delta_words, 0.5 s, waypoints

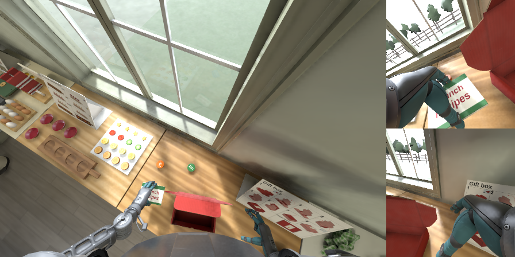R 253 744 -204, -51 84 18, 34 0 94, 96, tips 15 -12 123, 24 106 124, 6 106 125, -10 41 66. L -242 844 -86, 8 100 0, -20 2 -98, 95, tips 15 7 125, 21 -103 125, 4 -104 125, -12 -103 122. Base. Head 0 69. Camera 964, 0 93 36, 100 0 0

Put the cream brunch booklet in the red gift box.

R right 0 tipaway 0t500500500i500500500m500500500r500500499 L right 114 up 9 near 84 cw 1 close 14t500482503i499512503m500503500r500502500 B500500500 E500500
